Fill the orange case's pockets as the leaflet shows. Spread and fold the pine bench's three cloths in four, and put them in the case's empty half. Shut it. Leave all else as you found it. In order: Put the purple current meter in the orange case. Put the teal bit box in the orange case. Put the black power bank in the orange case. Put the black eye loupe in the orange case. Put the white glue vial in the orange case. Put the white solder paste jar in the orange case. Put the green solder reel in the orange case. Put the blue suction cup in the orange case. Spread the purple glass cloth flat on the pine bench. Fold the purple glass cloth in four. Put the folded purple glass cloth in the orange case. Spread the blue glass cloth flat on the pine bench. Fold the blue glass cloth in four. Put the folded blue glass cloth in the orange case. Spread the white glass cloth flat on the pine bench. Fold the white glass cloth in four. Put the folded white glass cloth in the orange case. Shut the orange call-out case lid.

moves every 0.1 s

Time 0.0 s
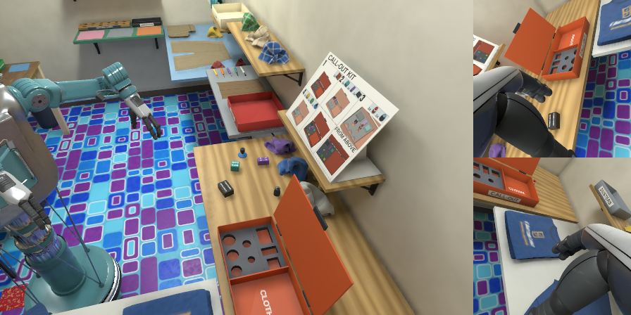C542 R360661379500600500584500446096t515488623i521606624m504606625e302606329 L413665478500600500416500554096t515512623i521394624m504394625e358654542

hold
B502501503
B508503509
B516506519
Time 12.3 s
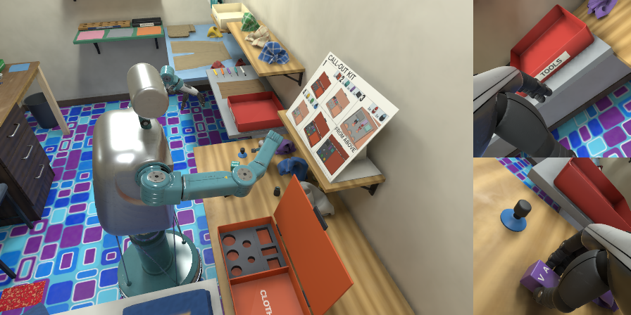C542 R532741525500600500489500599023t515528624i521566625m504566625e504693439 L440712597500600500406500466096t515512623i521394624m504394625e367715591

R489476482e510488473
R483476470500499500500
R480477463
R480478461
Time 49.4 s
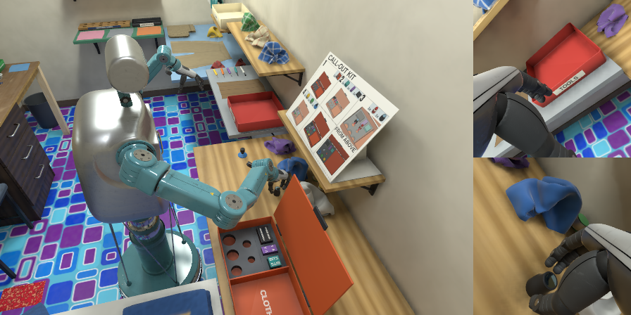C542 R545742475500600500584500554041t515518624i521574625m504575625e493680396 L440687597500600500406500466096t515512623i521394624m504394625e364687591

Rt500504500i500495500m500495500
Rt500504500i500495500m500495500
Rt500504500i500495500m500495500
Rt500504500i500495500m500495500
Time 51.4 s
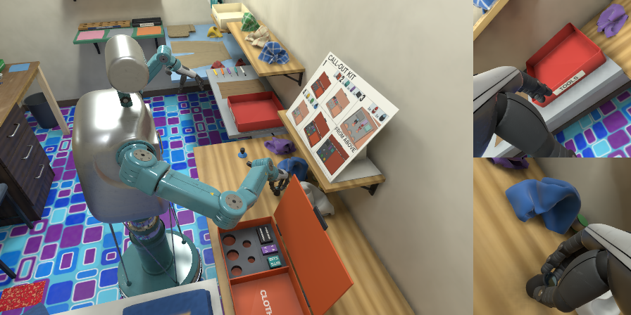C542 R544741475500600500584500554018t515529624i522561625m504562625e493680396 L440687597500600500406500466096t515512623i521394624m504394625e364687591

R498477499
R495471495e502485488
R488471487e499484480
R482476477e494486471
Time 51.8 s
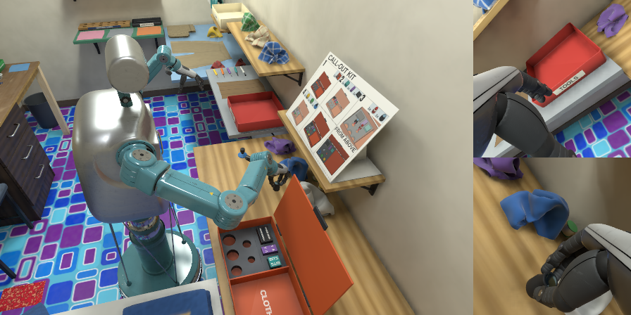C542 R542730472501600500584499554018t515529624i522561625m504562625e494675391 L440687597500600500406500466096t515512623i521394624m504394625e364687591

R477481469e489488464
R475485466
R474486464
R474488463
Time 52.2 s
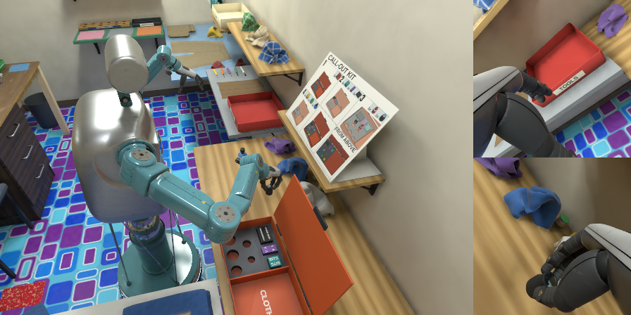C542 R532723459501600500584499554018t515529624i522561625m504562625e488670376 L440687597500600500406500466096t515512623i521394624m504394625e364687591

R475490462
R477493460
R480495458
R482497457
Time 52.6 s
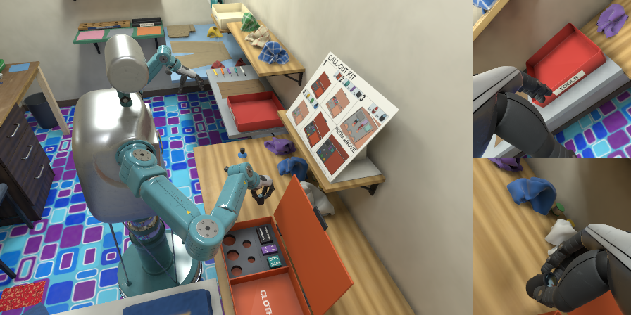C542 R522720442501600500584499554018t515529624i522561625m504562625e476665360 L440687597500600500406500466096t515512623i521394624m504394625e364687591

R483499457
R484500457
R485500456
R485502456
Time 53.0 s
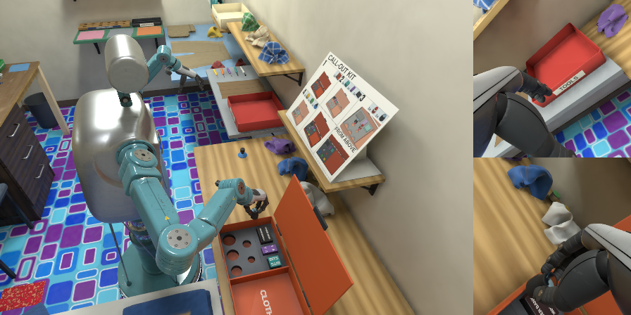C542 R515719424501600500584499554018t515529624i522561625m504562625e461656348 L440687597500600500406500466096t515512623i521394624m504394625e364687591

R484504457
R487509464
R491516476
R495522487
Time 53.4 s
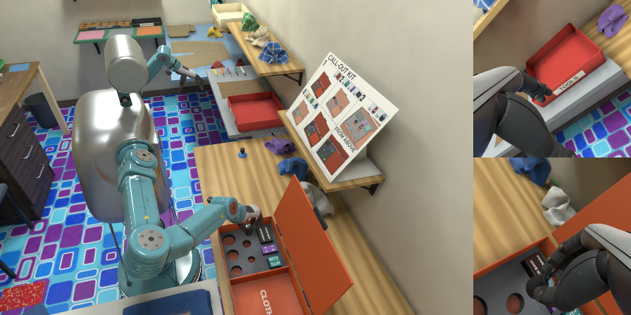C542 R510723410501600500584499554018t515529624i522561625m504562625e448649342 L440687597500600500406500466096t515512623i521394624m504394625e364687591

R498524494
R499523498
R499520499
R499516499
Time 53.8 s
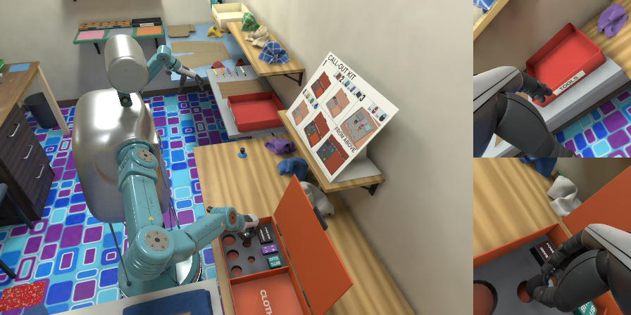C542 R509732408500600500584500554018t515529624i522561625m504562625e450651343 L440687597500600500406500466096t515512623i521394624m504394625e364687591

R500511499
R500506500
hold
hold
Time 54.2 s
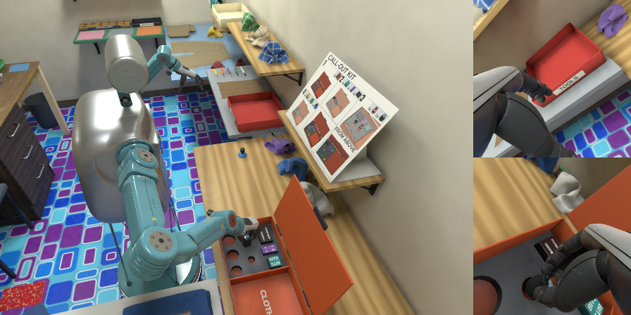C542 R509735408500600500584500554018t515529624i522561625m504562625e451652343 L440687597500600500406500466096t515512623i521394624m504394625e364687591

R500500500
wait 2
R500501500
R499503500
R499504500
R500505500
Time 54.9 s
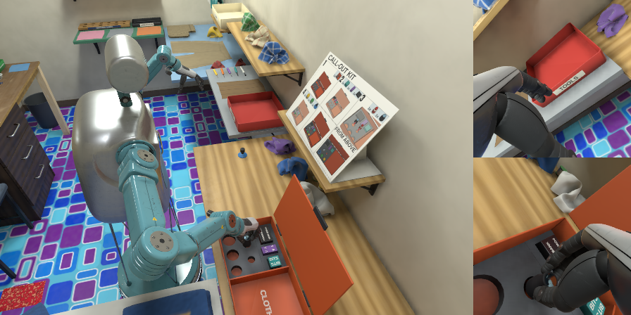C542 R509736408500600500584500554018t515529624i522561625m504562625e452652343 L440687597500600500406500466096t515512623i521394624m504394625e364687591

R500505500
R500505500
R500505500
R500505500
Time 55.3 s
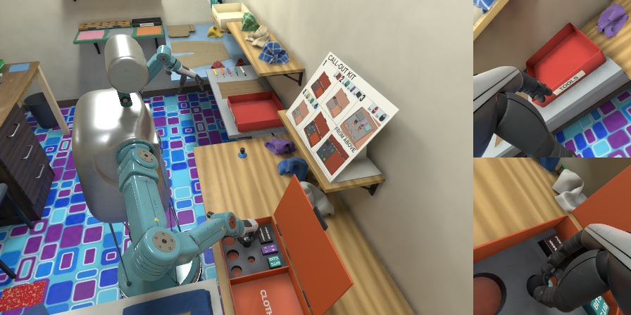C542 R509739408500600500584500554018t515529624i522561625m504562625e452653343 L440687597500600500406500466096t515512623i521394624m504394625e364687591

R500506500
R501505500
R500504500
R500503500i499491497m501496499
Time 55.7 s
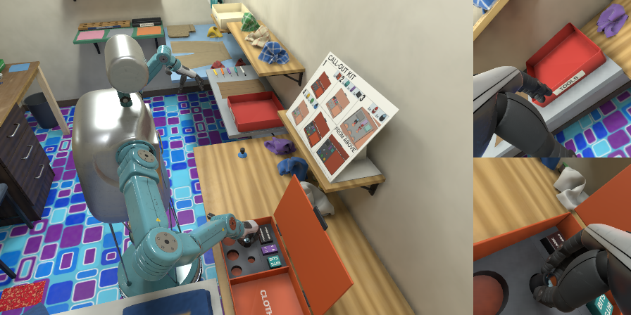C542 R509741408500600500584500554018t515529624i522561625m504562625e453654344 L440687597500600500406500466096t515512623i521394624m504394625e364687591

hold
hold
Rt501509498i499494498m500497499
Rt500503499i500498499m500499499
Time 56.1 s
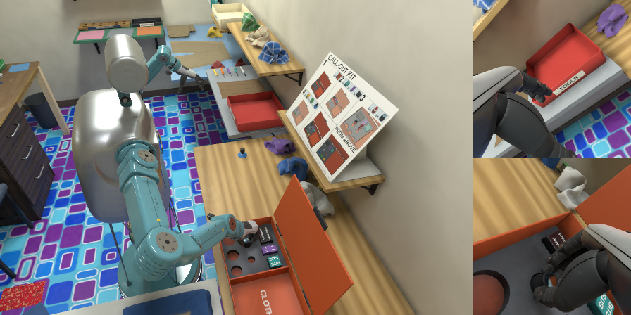C542 R509741408500600500584500554018t515528624i521561625m504562625e453654344 L440687597500600500406500466096t515512623i521394624m504394625e364687591

Rt500499500i500501500m500501500
Rt500499500i500501500
Rt500499500i500502500m500502500
Rt500498500i500503500m500503500
Rt500495500i500507500m500507500
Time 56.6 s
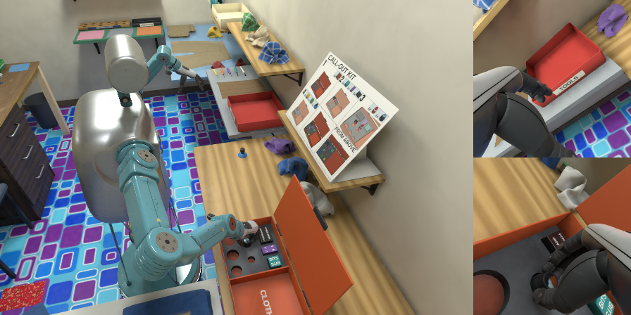C542 R509741408500600500584500554024t515525624i521565625m504565625e453654344 L440687597500600500406500466096t515512623i521394624m504394625e364687591

Rt500494500i500507500m500507500
Rt500497500
hold
Rt500501500
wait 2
R500496500
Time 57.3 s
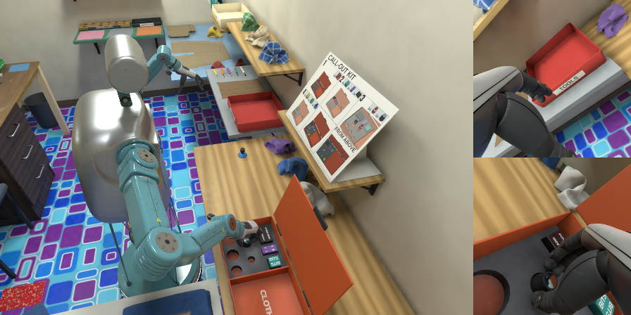C542 R509741408500600500584500554034t515522624i521571625m504571625e453654344 L440687597500600500406500466096t515512623i521394624m504394625e364687591

R500491500
R500483500
R500477500
R501473497
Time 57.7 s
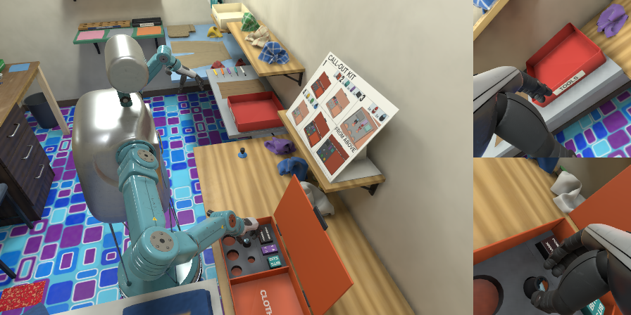C542 R509735408500600500584500554034t515522624i521571625m504571625e451651343 L440687597500600500406500466096t515512623i521394624m504394625e364687591

R503472493i500501500m500501500e485492495
R509473482500503500500e484491496
R515475472501507500500t500499500
R519479463500509500500
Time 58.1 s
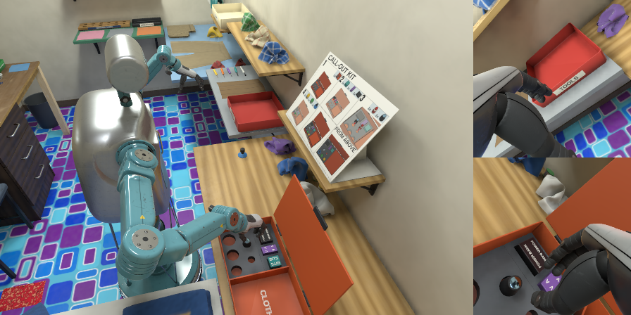C542 R512723401501600500587499550035t515522624i522572625m504572625e444647341 L440687597500600500406500466096t515512623i521394624m504394625e364687591

R520482460500509501500i500501500
R520483459500509501500
R520483459500509500500t500499500m500501500
R520483459500509500500
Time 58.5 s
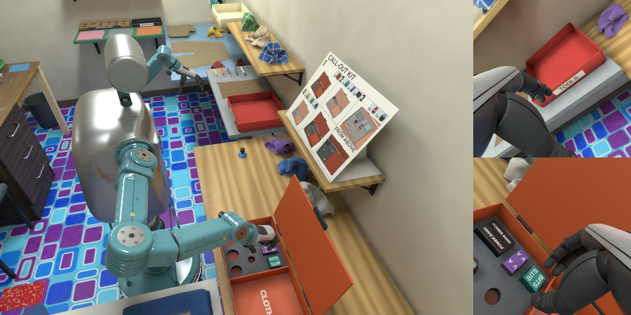C542 R520716384500600501592500538036t515521624i522573625m504572625e440643340 L440687597500600500406500466096t515512623i521394624m504394625e364687591

R521483459500509500500
R521484458500509500500
R520485458499509500500e501504500
R520486458499509499500e503506500
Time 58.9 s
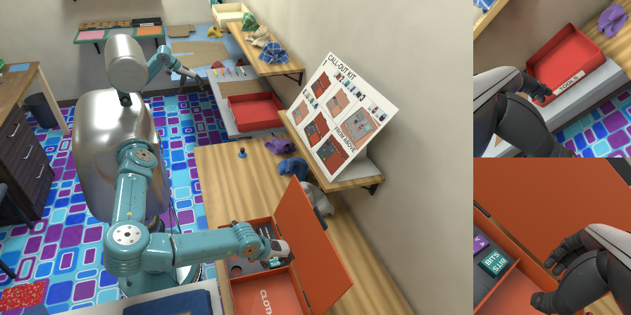C542 R529709367499600501597500526037t515521624i522573625m504573625e439643340 L440687597500600500406500466096t515512623i521394624m504394625e364687591

R520487458500508500500
R520488457500508500500
R520490456499508500500
R520491457499508500500
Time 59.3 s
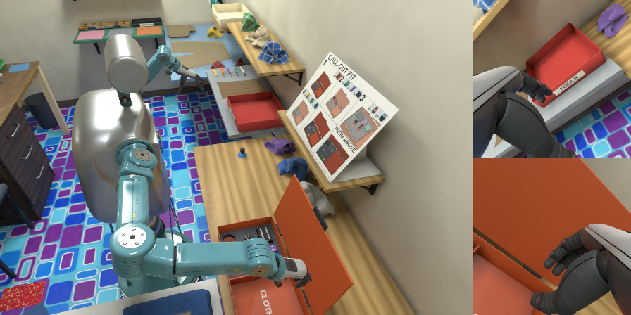C542 R537704349499600501599500515037t515521624i522573625m504573625e443645341 L440687597500600500406500466096t515512623i521394624m504394625e364687591

R520491456499508500500
R519492456499508499500
R519492457499508499500
R518492460499507500500
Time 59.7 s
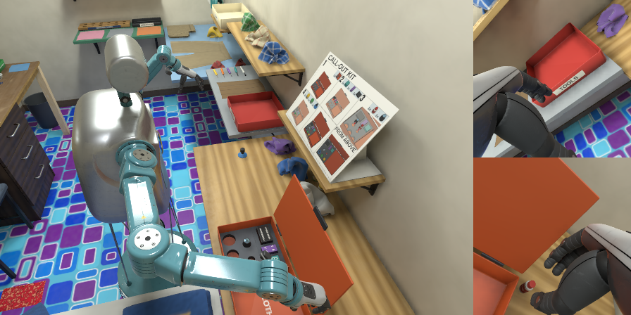C542 R545701331500600501600500503037t515521624i522573625m504573625e451649343 L440687597500600500406500466096t515512623i521394624m504394625e364687591

R516493466499506500500
R511495475499505500500
R507497485
R503499493
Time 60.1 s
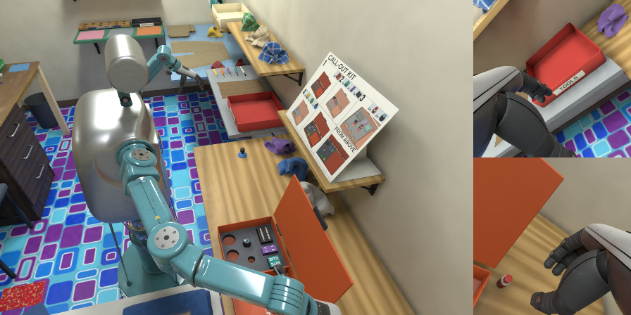C542 R550699320500600501600500497037t515521624i522573625m504573625e461653348 L440687597500600500406500466096t515512623i521394624m504394625e364687591

hold
hold
hold
hold
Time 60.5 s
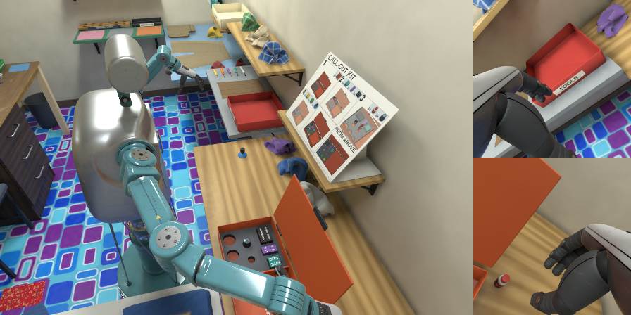C542 R550699319500600500600500497037t515521624i522573625m504573625e462653348 L440687597500600500406500466096t515512623i521394624m504394625e364687591

hold
R500502500 L500502500
R501508500e501509500 L501508500e502508501
R501516500e501518500 L501517500500500501500e503517501
R501524500e501522499 L501524500e504525500
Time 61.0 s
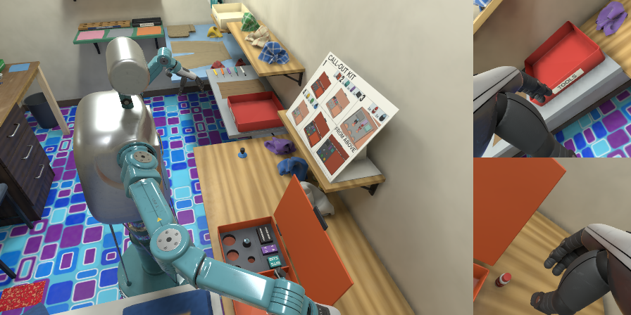C542 R550702319500600500600500497037t515521624i522573625m504573625e462657348 L440691597500600500406500466096t515512623i521394624m504394625e364691591

R500528500e500522499 L501528501e503529497
R500527500e500521499 L500527501e503529497
R500523500e500518499 L500523500e503526499
R500521500e500516499 L500521500e504525500
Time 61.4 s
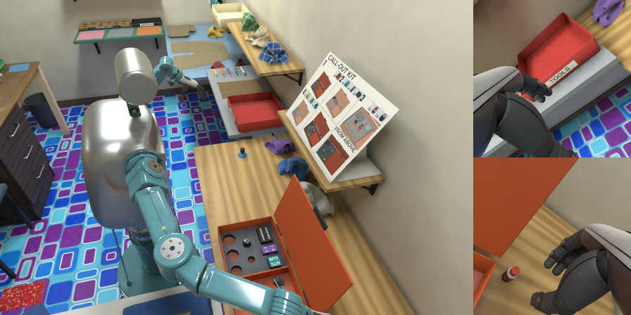C542 R550713319499600500600501497037t515521624i522573625m504573625e462665347 L441702597499600500406499466096t515512623i521394624m504394625e366702590

R500521500e500516499 L500521500e504525500
R500522500e500515499 L500521500e504525500
R500521500e500513500 L500521500e504525499
R499518500e500511500 L499518499e504523500
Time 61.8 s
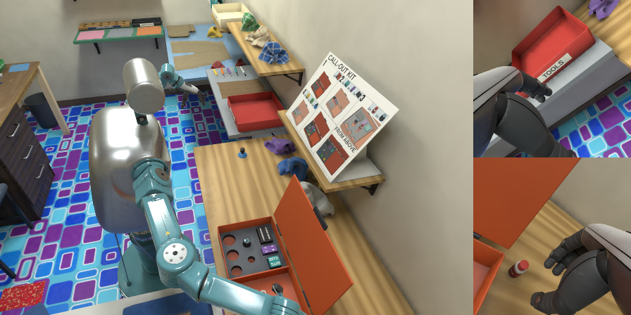C542 R550722319500600500600500497037t515521624i522573625m504573625e462671347 L441711597500600500406500466096t515512623i521394624m504394625e367713590

R499510500e499508500 L499511499e505517503
R499503500 L499504500500500500500e503508503
hold
hold
